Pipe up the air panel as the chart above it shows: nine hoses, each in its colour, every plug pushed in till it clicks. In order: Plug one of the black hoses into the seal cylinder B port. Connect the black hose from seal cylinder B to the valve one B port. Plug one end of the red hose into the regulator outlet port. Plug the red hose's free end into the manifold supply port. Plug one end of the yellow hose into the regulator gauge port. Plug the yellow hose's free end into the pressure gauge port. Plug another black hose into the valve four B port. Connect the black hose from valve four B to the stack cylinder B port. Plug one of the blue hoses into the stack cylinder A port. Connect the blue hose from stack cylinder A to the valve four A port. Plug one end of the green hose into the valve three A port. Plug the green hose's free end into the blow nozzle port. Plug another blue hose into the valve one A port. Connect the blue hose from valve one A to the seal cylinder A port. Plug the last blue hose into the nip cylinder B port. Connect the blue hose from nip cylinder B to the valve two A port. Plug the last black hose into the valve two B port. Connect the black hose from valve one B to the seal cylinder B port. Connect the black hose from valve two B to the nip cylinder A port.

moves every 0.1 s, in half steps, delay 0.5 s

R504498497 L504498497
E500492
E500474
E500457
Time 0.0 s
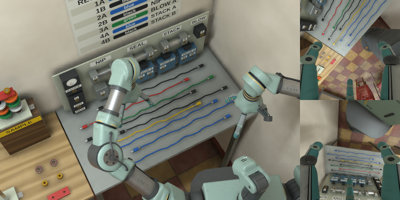C560 R583829429500600500401500489142t500418647i571541647m429541647e649787412 L480834441500600500599500511142t500582647i571459647m429459647e464803379

E500453
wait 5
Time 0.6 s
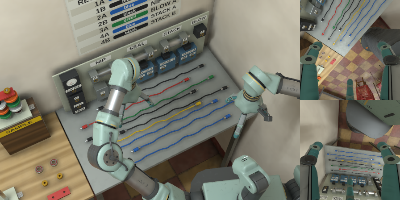C560 R583829428500600500401500489142t500418647i571541647m429541647e649787412 L480834441500600500599500511142t500582647i571459647m429459647e464803379

hold
hold
hold
hold
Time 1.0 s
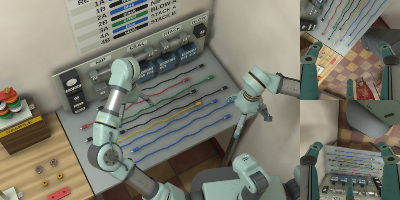C560 R583829428500600500401500489142t500418647i571541647m429541647e649787412 L480834441500600500599500511142t500582647i571459647m429459647e464803379

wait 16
Rt500507500i494497500m506497500 Lt500493500i494503500m506503500
Rt500512500i490494500m510494500 Lt500488500i489506500m511506500
Rt500511500i490494500m510494500 Lt500489500i490506500m510506500
Rt500509499i491495499m509495499 Lt500491500i491506500m509506500
Rt500506500i491495500m509495500 Lt500494500i491506500m509506500
Rt500505500i491495500m510495500 Lt500495500i490506500m510506500
Rt500505500i490494500m510494500 Lt500495500i490505500m510505500
Rt500507500i490494500m510494500 Lt500493500i490505500m510505500
Rt500508500i490494500m510494500 Lt500492500i490505500m510505500
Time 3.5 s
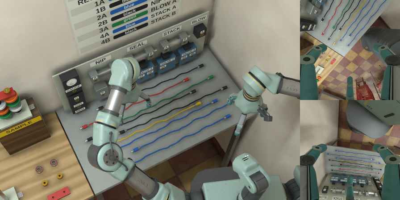C560 R583829428500600500401500489124t500430647i561535647m439535647e649787412 L480834441500600500599500511124t500570647i560465647m440465647e464803379

Rt500508500i490494500m510494500 Lt500492500i490506500m510506500
Rt500508500i490494496m510494496 Lt500492500i490506496m510506496
Rt500508500i490494492m510494492 Lt500492500i490506492m510506492
Rt500509500i489494488m511494488 Lt500491499i490506488m510506488
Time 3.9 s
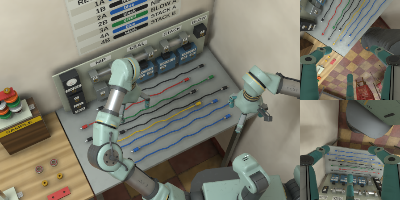C560 R583829428500600500401500489102t500437647i550529647m451529647e649787412 L480834441500600500599500511102t500563647i550471647m450471647e464803379

Rt500510497i490494489m510494489 Lt500491498i490506489m510506489
Rt500512492i497498494m503498494 Lt500488492i497502494m503502494
Rt500512489i497498497m503498497 Lt500488490i497502497m503502497
Rt500512489i498499499m502499499 Lt500487488i498501499m502501499
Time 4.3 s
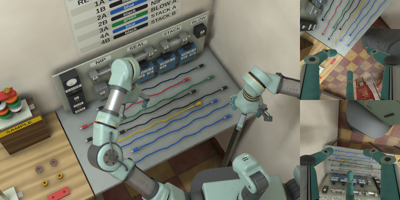C560 R583829428500600500401500489081t500446647i539523646m461523646e649787412 L480834441500600500599500511081t500555647i539477646m461477646e464803379

Rt500509496i498499499m502499499 Lt500490495i498501499m502501499
Rt500509498i488493493m512493493 Lt500491498i488507493m512507493
Rt500497501i499500500m501500500 Lt500503502i499501500m501501500
Rt500499498 Lt500502498
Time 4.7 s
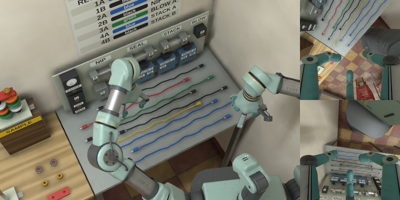C560 R583829428500600500401500489052t500460642i527516633m473516633e649787412 L480834441500600500599500511053t500540642i528484634m472484634e464803379

Rt500499498i505503503m495503503 Lt500501497
Rt500505497i494496497m506496497 Lt500496497i495503497m505503497
Rt500498500i501500500m499500500 Lt500502500i501499500m499499500
Rt500501500 Lt500497498i496502498m504502498
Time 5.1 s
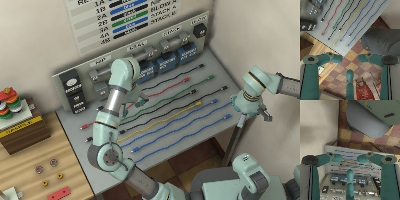C560 R583829428500600500401500489035t500472635i521512630m479512630e649787412 L480834441500600500599500511035t500528635i521488630m479488630e464803379

Rt500499500 Lt500500501i504498502m496498502
Lt500499500
hold
hold
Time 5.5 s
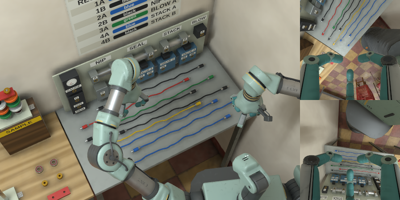C560 R583829428500600500401500489036t500472633i521512631m479512631e649787412 L480834441500600500599500511037t500529632i522488631m478488631e464803379

hold
hold
R504498496 L504494496
hold
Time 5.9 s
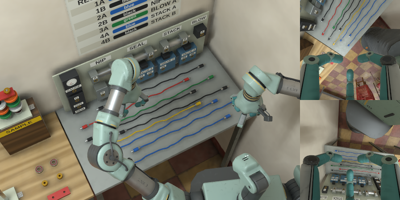C560 R583829428500600500401500489041t500471633i524514632m476514632e649787412 L480834441500600500599500511040t500529633i524486632m476486632e464803379

hold
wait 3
R504494497 L504494497
R504488497e499492502 L504488497e502490505
R504476497e498480504 L504476497e500480504
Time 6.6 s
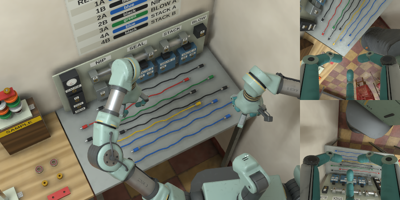C560 R583829428500600500401500489041t500471632i525514632m476514632e649787411 L480834441500600500599500511041t500529633i525486633m475486633e464803379

R504464497e498466504 L504464497e500466504
R502452496e498454504 L504450497e500454504
R502442496e497446501 L502440496e504444504
R501432498e495442497 L502430496e509436505
R503434499e496442500 L503432499e509438505
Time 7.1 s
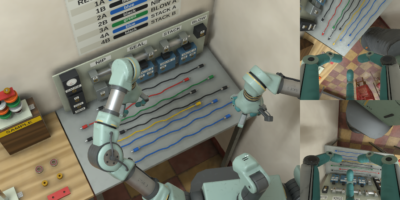C560 R583829428500600500401500489041t500471632i525514632m476514632e650787411 L480833441500600500599500511041t500529633i525486633m475486633e464803379

R504434497e496444500 L504434497e506440505
R504442497e498446504 L503442499e502446505
R504442497e498446504 L504442497e500446504
R503444499e498446504 L501442498e500444504
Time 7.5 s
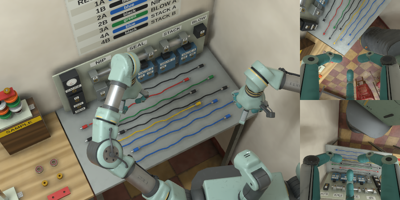C560 R583821428500600500401500489041t500471632i525514632m476514632e649780411 L480825441500600500599500511041t500529633i525486633m475486633e464796378

R503440499e498444504 L502438496e502442505
R504442497e498444504 L502440496e500444504
R504440497e498444504 L504440497e502444505
R504444497e498446504 L504442497e500446504
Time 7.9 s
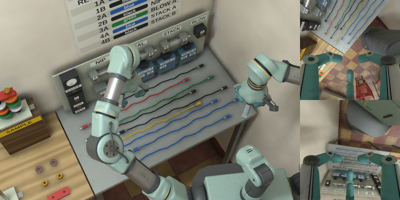C560 R583811428500600500401500489041t500471632i525514632m476514632e649771410 L480815441500600500599500511041t500529633i525486633m475486633e465786378

R504442497e498446504 L504442497e502444505
R504444497e498446504 L504444497e500446504
R504442497e498446504 L504442497e502444505
R502442496e498444504 L504442497e502444505
